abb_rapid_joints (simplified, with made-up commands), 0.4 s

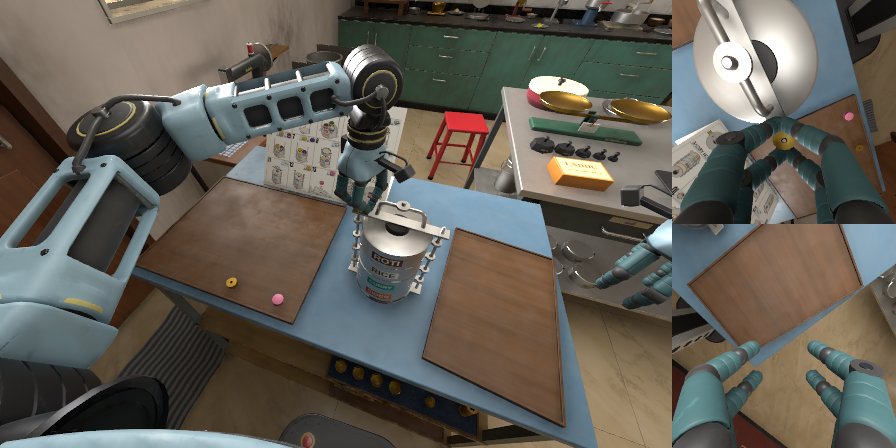R joints 107 74 -95 106 -82 99 -104, 439 -352 232, 0 0 -100, 74 -67 0, 48, tips 19 -32 131, 19 32 131, -19 33 131, -19 -32 131. L joints 97 26 -85 87 -84 98 -148, 494 76 234, 0 0 -100, -86 51 0, 0, tips 19 1 129, 19 -7 131, -19 -3 130, -19 6 132. Torso joints 663. Base. Head 16 48. Camera 130 20 581, 64 18 -75, 27 -96 0
T_ROB_R: MoveAbsJ [107.2,73.7,-95.2,106.5,-82.1,99.4,-104.4], v10, fine, tool0;
T_ROB_R: g_MoveTo 48.4;
T_ROB_R: Set_thumb [18.6,-32.4,130.5];
T_ROB_R: Set_index [18.6,32.2,130.8];
T_ROB_R: Set_middle [-18.6,32.6,131.0];
T_ROB_R: Set_ring [-18.6,-32.4,130.9];
T_ROB_L: MoveAbsJ [97.5,25.7,-85.0,87.3,-83.9,98.4,-148.2], v10, fine, tool0;
T_ROB_L: g_MoveTo 0.0;
T_ROB_L: Set_thumb [19.1,1.3,129.1];
T_ROB_L: Set_index [18.6,-7.1,131.3];
T_ROB_L: Set_middle [-18.6,-2.9,130.0];
T_ROB_L: Set_ring [-18.6,6.0,131.7];
Set_torso [663.2];
Set_base [0.0,0.0,0.0];
Set_head [15.8,48.1];

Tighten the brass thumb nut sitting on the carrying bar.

T_ROB_R: MoveAbsJ [107.2,73.7,-95.2,106.6,-82.1,99.4,-104.3], v10, fine, tool0;
T_ROB_R: g_MoveTo 48.8;
T_ROB_R: Set_thumb [18.5,-32.6,130.6];
T_ROB_R: Set_index [18.6,32.4,130.8];
T_ROB_R: Set_middle [-18.6,33.2,131.0];
T_ROB_R: Set_ring [-18.6,-32.7,130.8];
T_ROB_L: MoveAbsJ [97.8,25.7,-84.8,87.3,-83.6,98.8,-148.4], v10, fine, tool0;
T_ROB_L: Set_thumb [19.0,10.9,130.6];
T_ROB_L: Set_index [18.6,-9.4,129.7];
T_ROB_L: Set_middle [-18.6,-9.9,130.3];
T_ROB_L: Set_ring [-18.6,9.7,129.9];
Set_base [0.0,0.1,0.0];
